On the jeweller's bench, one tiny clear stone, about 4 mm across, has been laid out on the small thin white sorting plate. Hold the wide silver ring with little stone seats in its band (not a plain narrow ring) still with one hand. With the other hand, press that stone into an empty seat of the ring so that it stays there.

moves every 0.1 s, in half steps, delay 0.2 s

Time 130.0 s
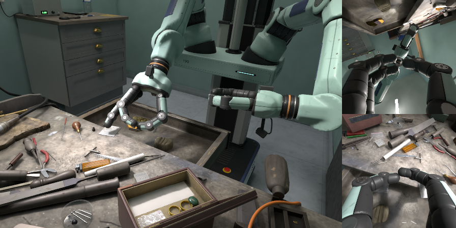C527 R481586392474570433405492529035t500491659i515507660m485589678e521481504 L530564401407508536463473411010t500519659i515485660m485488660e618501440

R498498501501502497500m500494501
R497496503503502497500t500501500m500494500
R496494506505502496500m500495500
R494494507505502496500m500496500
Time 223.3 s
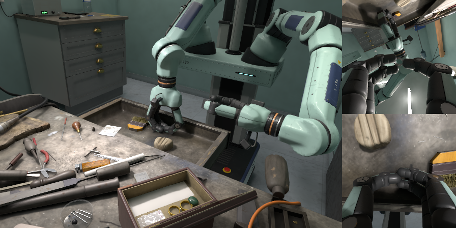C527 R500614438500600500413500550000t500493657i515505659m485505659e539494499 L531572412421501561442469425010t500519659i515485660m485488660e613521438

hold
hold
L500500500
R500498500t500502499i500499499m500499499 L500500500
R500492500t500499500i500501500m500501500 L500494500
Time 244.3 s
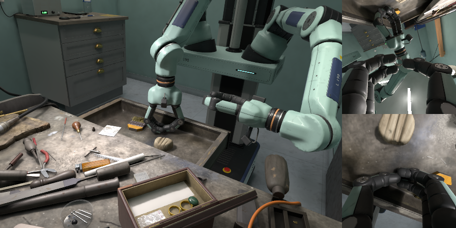C527 R499612437501600500400501507000t500492658i515506660m485506660e533489499 L531569412421501561442469425010t500519658i515485660m485488660e613518438

Ri500499500 L500500500
hold
hold
hold
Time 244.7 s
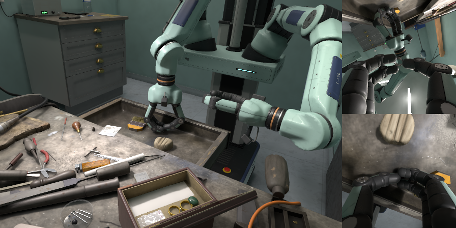C527 R499612437501600501400501507000t500492658i515506660m485506660e533489499 L531568412421501561442469425010t500519658i515485660m485488660e613517438

hold
R496500501
R491500504
R486500507
R484500508
R487500505
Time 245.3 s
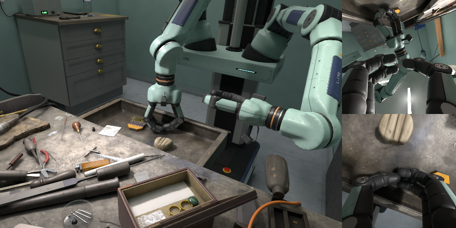C527 R498612438501600501400501507000t500492658i515506660m485506660e532489499 L531568412421501561442469425010t500519658i515485660m485488660e613517438

R491500504
hold
hold
hold
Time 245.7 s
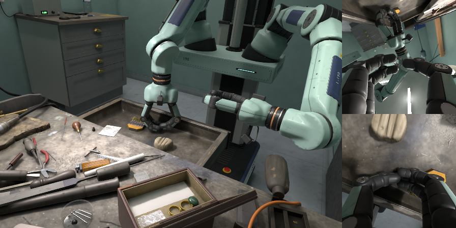C527 R495612439501600501400501507000t500492658i515506660m485506660e531489499 L531568412421501561442469425010t500519658i515485660m485488660e613517438

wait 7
Lt500497499m500502499
hold
hold
hold
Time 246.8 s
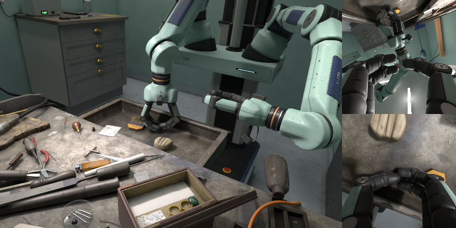C527 R496612439501600501400501507000t500492658i515506660m485506660e531489499 L531568412421501561442469425010t500519659i515485660m485488660e613517438

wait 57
Lm500503498
hold
hold
hold
hold
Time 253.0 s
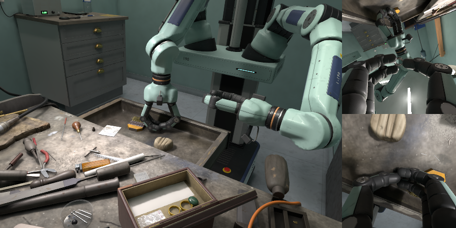C527 R495612439501600501400501507000t500492658i515506660m485506660e531489499 L531568412421501561442469425010t500519659i515485660m485488660e613517438

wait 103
R500500500500508500500
R500500500500520500500
R503500501500528500500
R503498501500532500500
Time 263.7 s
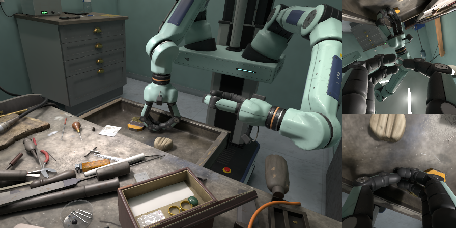C527 R495612439501600501401501514000t500492658i515506660m485506660e531489499 L531568412421501561442469425010t500519659i515485660m485488660e613517438

R503498501500534500500
R503500501500534500500
R503502503500536500500
R501500502500536500500
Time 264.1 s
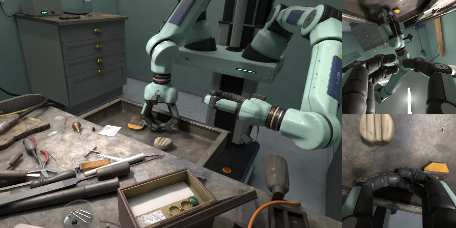C527 R496612439501600500406501535000t500492658i515506660m485506660e534490499 L531568412421501561442469425010t500519659i515485660m485488660e613517438

R501500502500534500500
R501500502500532500500
R503500501500526500500
R503500501500520500500
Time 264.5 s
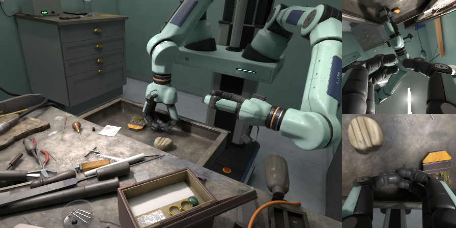C527 R496612439501600500418501558000t500492658i515506660m485506660e537491499 L531568412421501561442469425010t500519659i515485660m485488660e613517438

hold
hold
hold
hold
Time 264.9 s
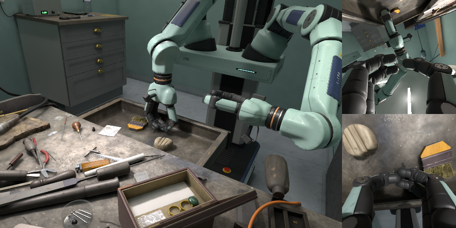C527 R497612439501600500426501567000t500492658i515506660m485506660e538492499 L531568412421501561442469425010t500519659i515485660m485488660e613517438

hold
hold
hold
hold
hold
hold
hold
hold
hold
Lm500502499
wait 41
R501476497494494500500 L493504503
R502452495489484500500t500499500i500502500m500502500 L481508507
R504430494485478499500t500494500i500507500m500507500 L472510511
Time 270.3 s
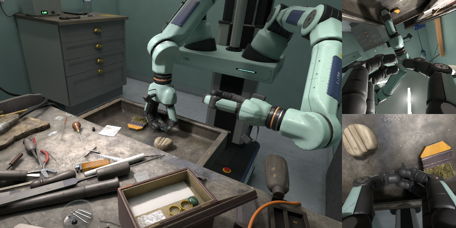C527 R497609439501600497424503564000t500492658i515506660m485506660e538490499 L530569412421501561442469425010t500519659i515485660m485488660e613518438

R504420494482474498500t500491500i500510500m500510500 L467512510
R505414492482472496500e482420539 L467516508
R508416486482472496500 L467516510
R514422475482472498500 L466514511
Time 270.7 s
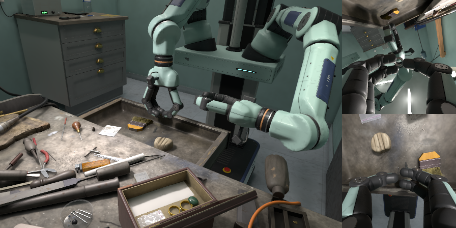C527 R498592437504599484413511547009t500483658i515515660m485515660e536474507 L523572414421501561441469425010t500519659i515485660m485488660e608520438

R521428464482472498500i500501500 L467514510
R527432458482474496500 L475512507
R528434455482474496500 L482506504
R527434453482474496500 L491502504
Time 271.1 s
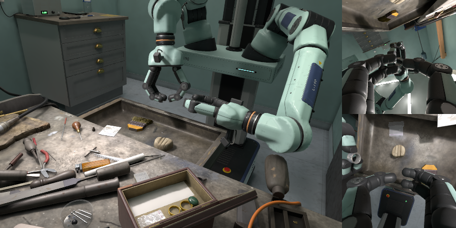C527 R503577429510596473405518527011t500483658i515516660m485516660e531463513 L517575416421501561441469425010t500519659i515485660m485488660e604523439

R529438453482474496500 L496502501
R539460451482474498500
R549486454484476497500
R542506465489484498500
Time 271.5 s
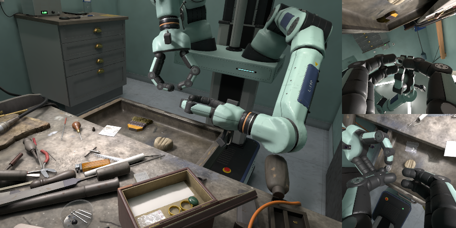C527 R511566418518591464402522505011t500483658i515516660m485516660e527459516 L516575416421501561442469425010t500519659i515485660m485488660e603523439

R525518480493492498500
R512514491
hold
R500500500
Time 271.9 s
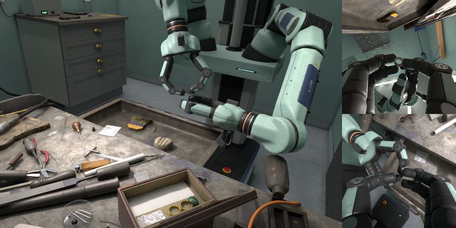C527 R516569414521590461403522499011t500483658i515516660m485516660e526462514 L516575416421501561442469425010t500519659i515485660m485488660e603523439

hold
hold
hold
Rt500503500i500497500m500497500
R499502503t500505500i500495500m500495500
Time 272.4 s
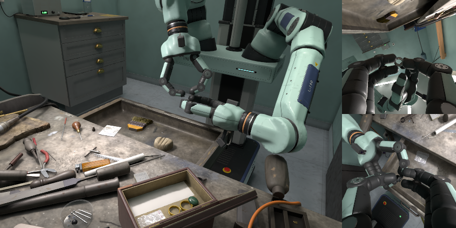C527 R516569414521590461403523499011t500483658i515516660m485516660e526461514 L516575416421501561442469425010t500519659i515485660m485488660e603523439

Ri500495500
R498502501t500504500i500495500m500495500
R500502500t500503500i500495500m500495500
R500502500t500503500i500496500
R500502500t500504500i500497500m500497500
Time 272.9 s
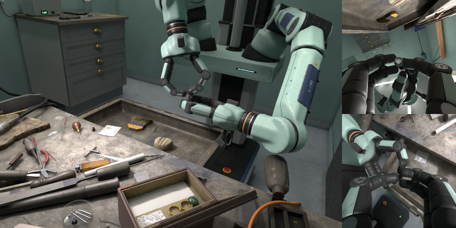C527 R515569415521590461403523499000t500488658i515510660m485510660e525462514 L516575416421501561442469425010t500519659i515485660m485488660e603523439

R500502500t500501499i500499499m500499499
R500504500t500502499i500498499m500498499
Ri500497499m500497499
R498502501
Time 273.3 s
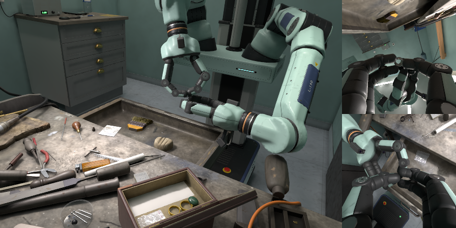C527 R516570414521590461403523499000t500491658i515507660m485507660e525462514 L516575416421501561442469425010t500519659i515485660m485488660e603523439

R498502501
R500504500i500499500m500499500
R500504500
hold
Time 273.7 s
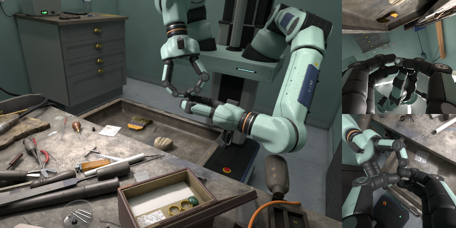C527 R515570415521590461403523499000t500491658i515505660m485505659e525462514 L516575416421501561442469425010t500519659i515485660m485488660e603523439

R500502500
hold
hold
hold
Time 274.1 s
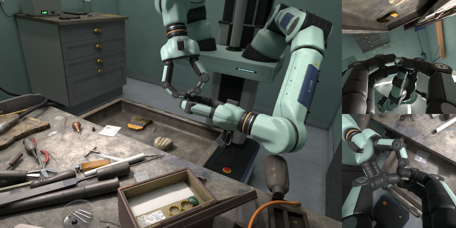C527 R515571414521590461403523499000t500491658i515506660m485505660e525462514 L516575416421501561442469425010t500519659i515485660m485488660e603523439

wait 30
R498500501
hold
hold
hold
R500502500
hold
hold
hold
hold
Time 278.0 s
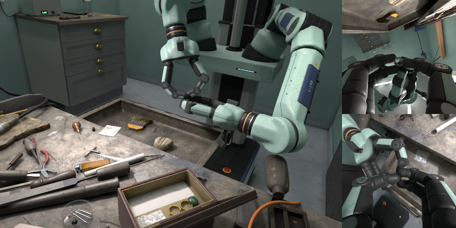C527 R515571415521590461403523499000t500491658i515506660m485505659e525462514 L516575416421501561442469425010t500519659i515485660m485488660e603523439

R490480508502504499500
R478464515504508500500
R459470528511518502500
R449496540520526503500e528500500
R456526542523530504500
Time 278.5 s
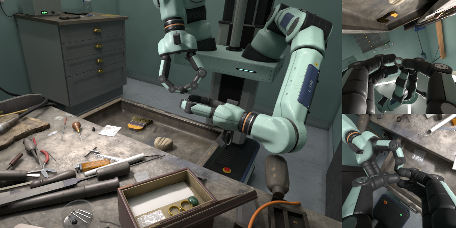C527 R509566419517592464403522510000t500491658i515505660m485505660e526460516 L516575416421501561442469425010t500519659i515485660m485488660e603523439

R470552539523530504500
R478566538525532504500
R478570538525532504500
R480568537523530504500
